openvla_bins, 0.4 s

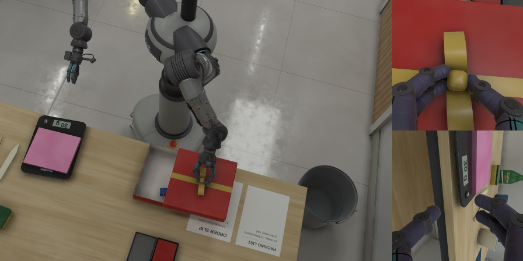R -436 -177 1525, -18 98 1, 0 1 -100, 29, tips 0 -20 96, 8 19 97, -8 20 96. L 19 156 1360, -22 91 34, -97 -24 2, 11, tips 0 11 96, 8 -12 97, -8 -12 97. Camera 1394, 9 -45 -89

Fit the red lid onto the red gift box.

128 128 128 128 128 128 87 128 128 128 128 128 128 128 128 128 68 107 137 129 130 130 0 128 128 128 128 128 128 128 128 127
